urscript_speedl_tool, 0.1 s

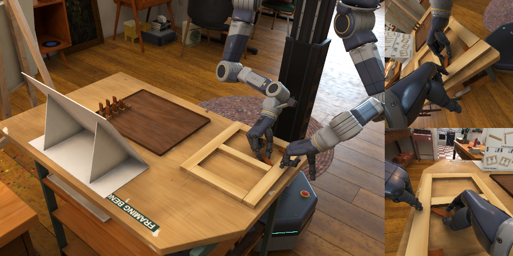R 275 763 952, 21 85 -49, -89 -4 -45, 5, tips 16 33 124, 16 61 125, 7 45 63, -11 43 56, -22 42 51. L 359 743 861, 0 99 -11, 79 -7 -61, 64, tips 15 9 124, 15 -95 126, 6 -44 74, -10 -40 66, -22 -39 60. Base. Camera 778, 2 56 83, 100 -3 0

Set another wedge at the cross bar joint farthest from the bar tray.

speedl(in_tool([0.000, 0.000, 0.000, 0.00, 0.00, 0.00]), a=5) # right
rq_move(255) # right
set_thumb([0.000, 0.000, 0.000]) # right
set_index([0.000, 0.000, 0.000]) # right
set_middle([0.000, 0.000, 0.000]) # right
set_ring([0.000, 0.000, 0.000]) # right
set_little([0.000, 0.000, 0.000]) # right
speedl(in_tool([0.000, 0.000, 0.000, 0.00, 0.00, 0.00]), a=5) # left
rq_move(96) # left
set_thumb([0.000, 0.000, 0.000]) # left
set_index([0.000, 0.000, 0.000]) # left
set_middle([0.000, 0.000, 0.000]) # left
set_ring([0.000, 0.000, 0.000]) # left
set_little([0.000, 0.000, 0.000]) # left
set_base([0.000, 0.000, 0.00])
